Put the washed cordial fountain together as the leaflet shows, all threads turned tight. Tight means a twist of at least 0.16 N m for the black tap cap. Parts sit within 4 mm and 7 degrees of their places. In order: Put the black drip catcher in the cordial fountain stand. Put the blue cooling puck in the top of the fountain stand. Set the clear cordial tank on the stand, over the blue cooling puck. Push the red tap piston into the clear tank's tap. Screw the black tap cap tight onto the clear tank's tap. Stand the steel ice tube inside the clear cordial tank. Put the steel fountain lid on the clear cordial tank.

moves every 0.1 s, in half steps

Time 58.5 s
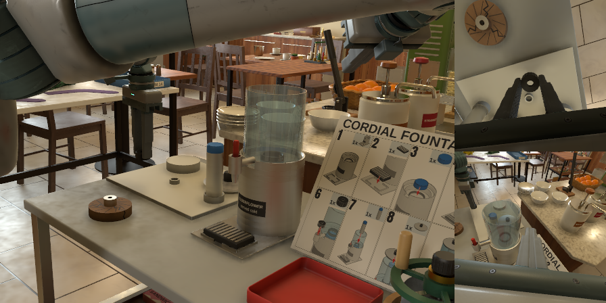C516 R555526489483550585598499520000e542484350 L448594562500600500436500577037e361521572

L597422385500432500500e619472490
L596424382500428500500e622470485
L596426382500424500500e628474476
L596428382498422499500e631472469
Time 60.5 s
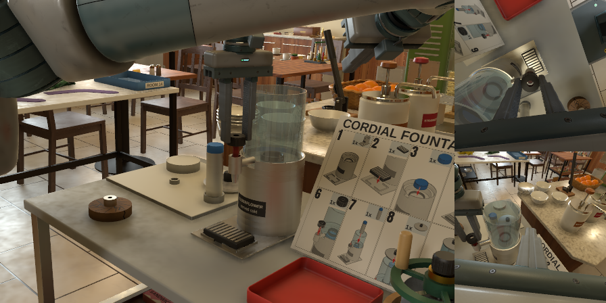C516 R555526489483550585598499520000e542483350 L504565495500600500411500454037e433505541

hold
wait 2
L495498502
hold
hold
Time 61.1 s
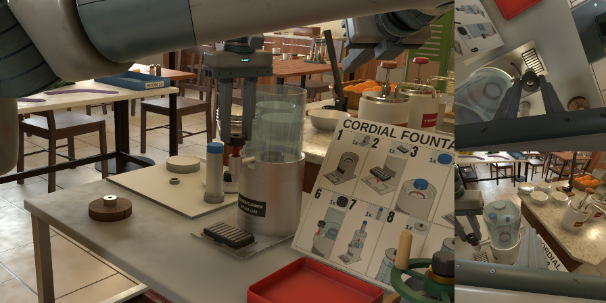C516 R555526489483550585598499520000e542483350 L504565495500600500411500454037e433505541

hold
L496498500
L496502500
L496506500
L496510500
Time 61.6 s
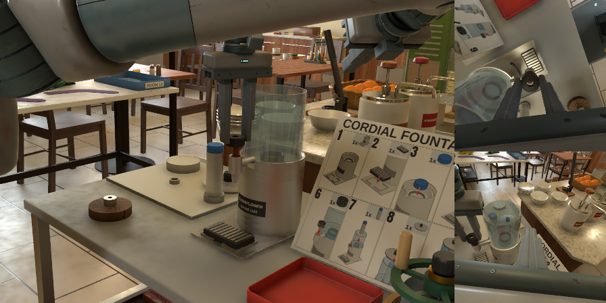C516 R555526489483550585598499520000e542483350 L504566495500600500411500454037e433505541

L497510501
L497514501
L497514501
L496514500
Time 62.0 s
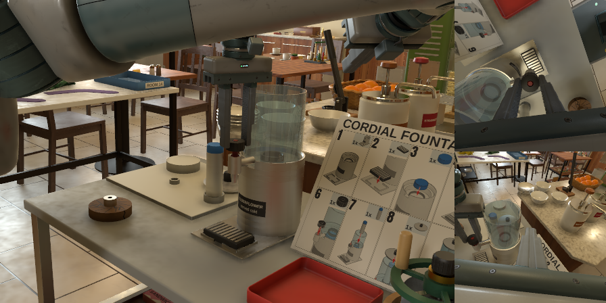C516 R555526489483550585598499520000e542483350 L504568495500600500411500454037e433506541

L496512500500500500500
L496512500
L498512499
L498512499
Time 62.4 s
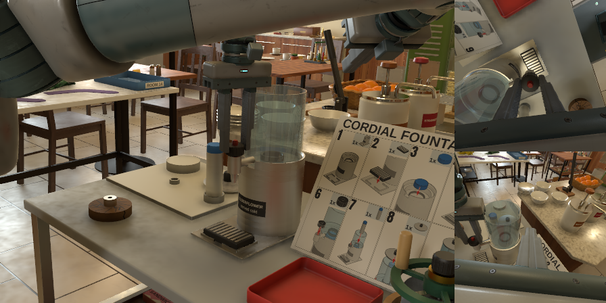C516 R555526489483550585598499520000e542483350 L504570495500600500411500454037e432508542

L498510499
L498508499
hold
hold
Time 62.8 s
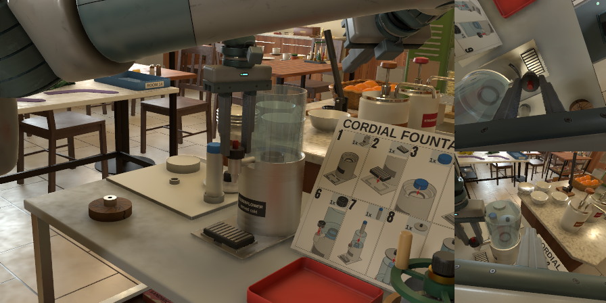C516 R555526489483550585598499520000e542483350 L504572495500600500411500454037e433509541

L496498500
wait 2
L496498500500522500500
L496500500500550500500
L497500501499588502500
L497500501499616502500
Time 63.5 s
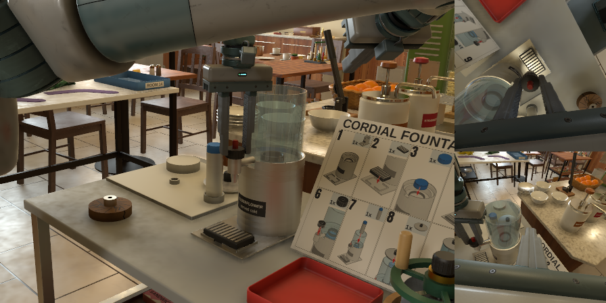C516 R555526489483550585598499520000e542483350 L504572495500600500403500474037e432509542

L498500499500636500500
L498500499500644500500
L498500499500646500500
L498500499500646500500
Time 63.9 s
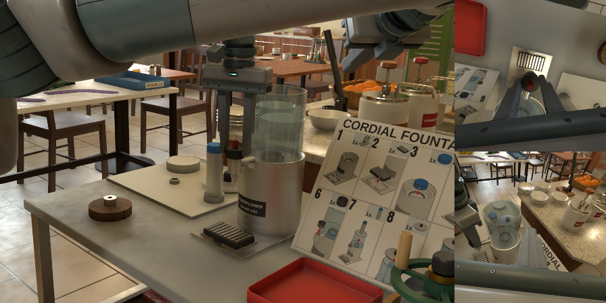C516 R555526489483550585598499520000e542483350 L504572495500600500412500548037e432508541

L498500499500648500500
L498500499500648500500
L498500499500648500500
L498500499500648500500
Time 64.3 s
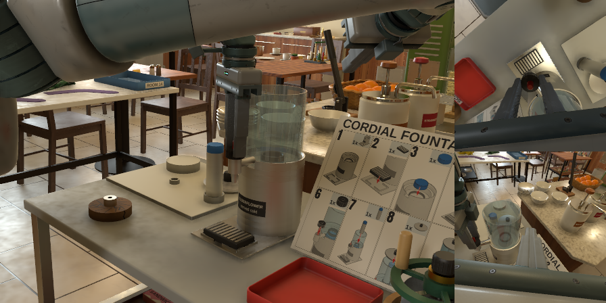C516 R555526489483550585598499520000e542483350 L504572495500600500475500597037e433508541

L499500497500648500500
L499500497500648500500
L499500497500648500500
L496500498500648500500
